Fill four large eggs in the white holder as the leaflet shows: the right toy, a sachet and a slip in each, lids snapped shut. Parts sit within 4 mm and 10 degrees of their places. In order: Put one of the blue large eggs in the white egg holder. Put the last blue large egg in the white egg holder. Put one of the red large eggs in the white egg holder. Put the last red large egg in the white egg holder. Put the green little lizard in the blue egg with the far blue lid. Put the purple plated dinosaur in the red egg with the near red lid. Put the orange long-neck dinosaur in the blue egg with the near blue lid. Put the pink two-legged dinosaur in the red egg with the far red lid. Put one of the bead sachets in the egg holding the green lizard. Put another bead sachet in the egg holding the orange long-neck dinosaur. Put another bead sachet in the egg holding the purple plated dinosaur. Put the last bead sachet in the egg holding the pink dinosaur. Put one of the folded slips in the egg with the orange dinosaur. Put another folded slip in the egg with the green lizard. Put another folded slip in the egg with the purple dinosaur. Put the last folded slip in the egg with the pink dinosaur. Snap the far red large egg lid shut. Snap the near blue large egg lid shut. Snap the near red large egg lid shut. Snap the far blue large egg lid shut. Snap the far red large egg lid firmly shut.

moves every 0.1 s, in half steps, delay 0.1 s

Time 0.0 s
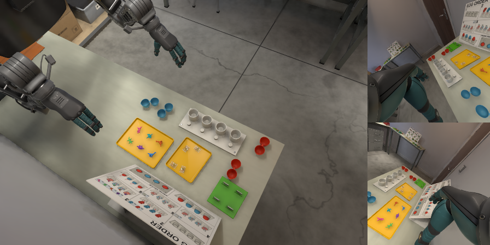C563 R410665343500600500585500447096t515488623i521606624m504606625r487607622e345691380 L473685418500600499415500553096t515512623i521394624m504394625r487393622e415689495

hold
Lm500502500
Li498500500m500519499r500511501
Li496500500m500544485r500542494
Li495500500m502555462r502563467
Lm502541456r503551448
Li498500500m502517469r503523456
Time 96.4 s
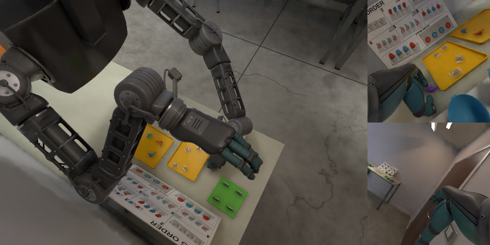C563 R518618292542587474574450454096t515488623i521606624m504606625r487607622e430662292 L517750332499600508561494579014t517474606i517433608m506456574r490460566e511665423

L492502505498520506500
L494504504500514504500
L498504502500510502500
hold
L500502502
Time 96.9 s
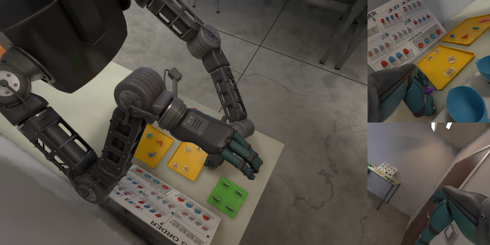C563 R518618292542587474574450454096t515488623i521606624m504606625r487607622e430662292 L515751333495600507574499567014t517474606i517433608m506456574r490460566e509665419

hold
Lt501495500i501505500
hold
Lt500496500
Lt500498500i500505500
Li500505500
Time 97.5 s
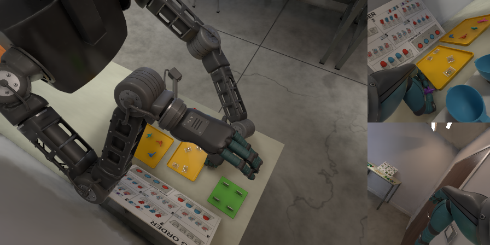C563 R518618292542587474574450454096t515488623i521606624m504606625r487607622e430662292 L515751333495600507575499567008t518470606i518437608m506456574r490460566e509665419

Li500502500
Lt500500499i500501499m500500499r500500499
Lm500500497r500500497
Lt500498499i500503499
Lm500500497r500500497
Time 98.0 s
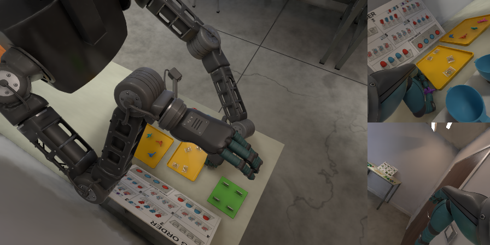C563 R518618292542587474574450454096t515488623i521606624m504606625r487607622e430662292 L515751334495600507575499567007t518469606i518439607m506456573r490460565e509665419

Lm500500497r500499498
Lr500499498
hold
L500500500m500500499
L500496500
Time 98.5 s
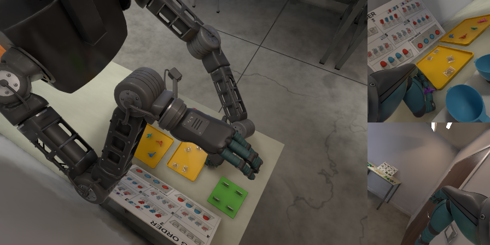C563 R518618292542587474574450454096t515488623i521606624m504606625r487607622e430662292 L515751334495600507575499567005t518468606i518440607m506456569r490459561e509665419

L498490500
L500482500t500498500i500502500
L500476500
L500472498t500496501i501504501m500500506r500501505
L500478500t500496501
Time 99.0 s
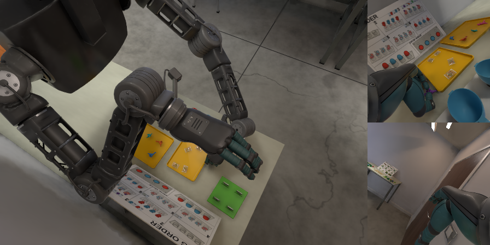C563 R518618292542587474574450454096t515488623i521606624m504606625r487607622e430662292 L515748334495600507575499567002t518466606i519443607m506456568r490459561e510665421

Lt500496500i501504500
Lt500497500i500504500
L500500500
Lt500497500
L500500500500496500500t500507500i499489500
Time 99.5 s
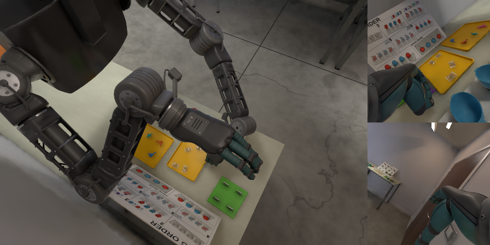C563 R518618292542587474574450454096t515488623i521606624m504606625r487607622e430662292 L515745334495600507575499567000t518462607i519448608m506456574r490460566e511664422

L502500500500488500500t499513500i498483499
L504500500500476500500t499513501
L504500500498466500500
L504500500498460500500t500503499
L504500502498458498500t500501499
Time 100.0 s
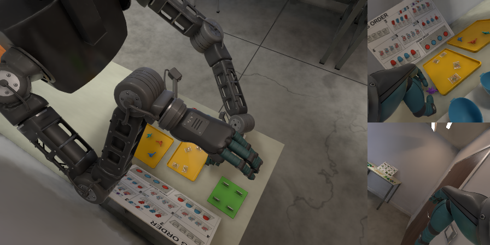C563 R518618292542587474574450454096t515488623i521606624m504606625r487607622e430662292 L516745333494600506563499578015t517474607i517432607m506456574r490460566e512665427

L504500500500456498500
L504500500500456500500
L504498500498460500500
L504498500498468498500
L504500500500478498500
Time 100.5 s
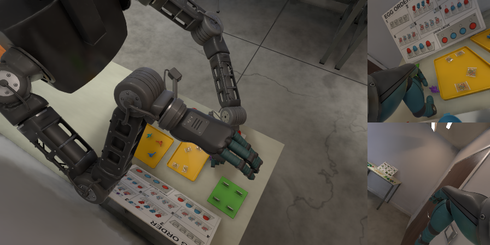C563 R518618292542587474574450454096t515488623i521606624m504606625r487607622e430662292 L517745333493600502529500596016t517475606i517431607m506456574r490460566e513666438

L502500498500488500500
hold
hold
L492504497500506500500
L486510493500510500500e501498488
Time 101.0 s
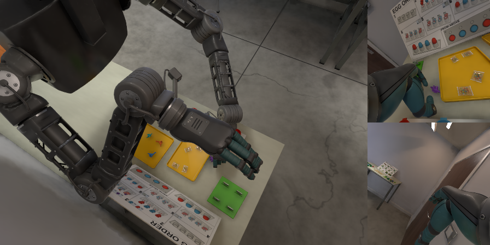C563 R518618292542587474574450454096t515488623i521606624m504606625r487607622e430662292 L517745333494600501518500598016t517475606i517431607m506456574r490460566e513667440

L485516491500512500500
L490518493500510500500
L490520497500508500500
L494522500
L498516498
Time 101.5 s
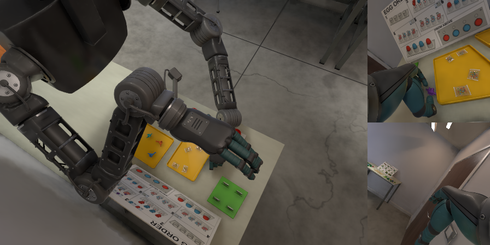C563 R518618292542587474574450454096t515488623i521606624m504606625r487607622e431662292 L514748332494600502526500596016t517475606i517431607m506456574r490460566e512667436

L500510498
L500506500
hold
hold
Lt500495500i500504500
hold
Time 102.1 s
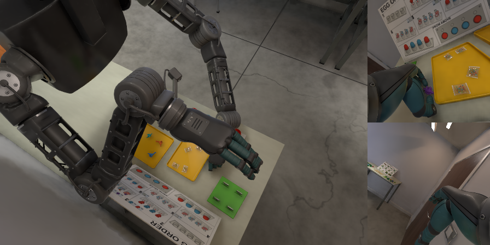C563 R518618292542587474574450454096t515488623i521606624m504606625r487607622e430662292 L514751331494600502527500596016t517475606i517431607m506456574r490460566e511668435

Li501504501
Li501504500
Li501504500
Lt500503500i500505500
Lt501501500i500501500r500500499
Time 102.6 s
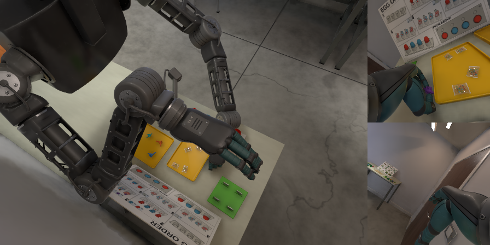C563 R518618292542587474574450454096t515488623i521606624m504606625r487607622e430662292 L514751331494600502527500596009t517470606i518437607m506456574r490460566e511668435

Lt501500499m500500497r500500497
Lt501496499i500501499
Lm500500497r500500497
Lt500498500m500500497r500499498
L500500500i500502500r500499498
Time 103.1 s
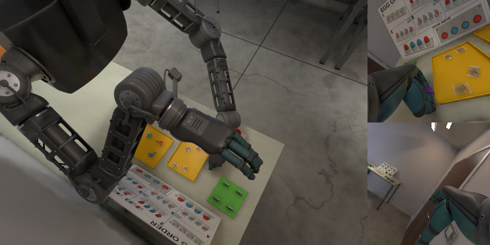C563 R518618292542587474574450454096t515488623i521606624m504606625r487607622e430662292 L514751331494600502527500596008t518470606i518438607m506456571r490460563e511668435

Lm500500498
hold
hold
hold
L500498500
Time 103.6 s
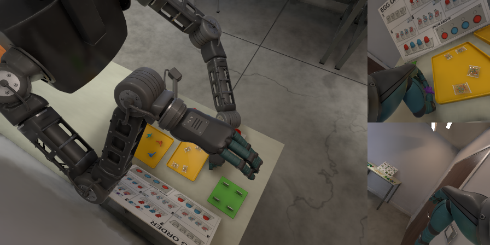C563 R518618292542587474574450454096t515488623i521606624m504606625r487607622e431662292 L514751332494600502527500596008t518469606i518438607m507456568r490459561e511668435

L500492500i500501500
L500486500t499500500m500500501r500500501
L500480500
L500476500m500500502
L500476498t500499500i500502500r500500501
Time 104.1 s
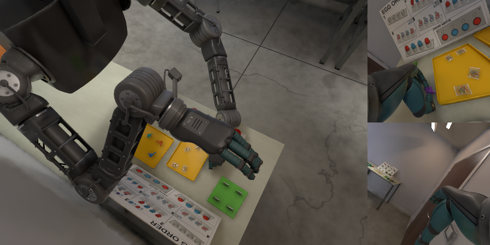C563 R518618292542587474574450454096t515488623i521606624m504606625r487607622e431662292 L514749332494600502527500596008t517470606i518438608m507456569r490459562e512668436

L500484498t501499500
L500494500m500500501
Lt501495500i501505500m500500504r500501504
Lt500495500
Li501505500
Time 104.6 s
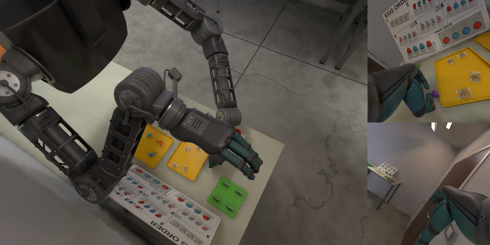C563 R518618292542587474574450454096t515488623i521606624m504606625r487607622e431662292 L514745332494600502527500596004t518468606i518441608m507457571r490459563e513666437

L500500500t500497500i501505500
Li500505500
Lt500498500
L500498500t500497500
L500492500500504500500t500496500
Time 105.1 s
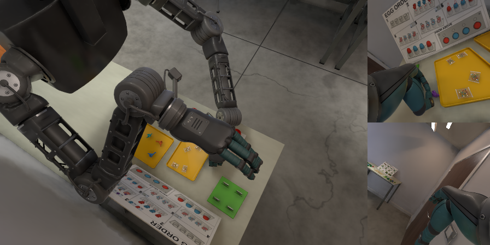C563 R518618292542587474574450454096t515488623i521606624m504606625r487607622e431662292 L514745332494600502527500596000t518463607i519448608m507456574r490460566e513666437

L500488500500508500500t500505500i499490500
L500488500500514500500t500513501i498484499
L498492500500520500500
L498494500500524500500
L498494502500526498500t500502499
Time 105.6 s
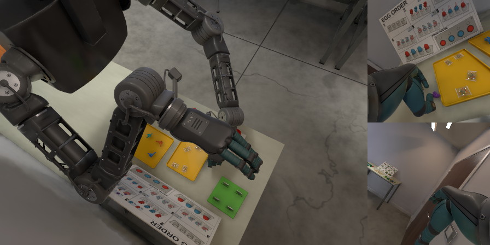C563 R518618292542587474574450454096t515488623i521606624m504606625r487607622e431662292 L514743332494600503535500594008t518469607i518437608m507456574r490460566e513666436

L498496502498526498500
L496498502498524500500
L496500504500524500500
L496500506500524500500
L496502506500522500500
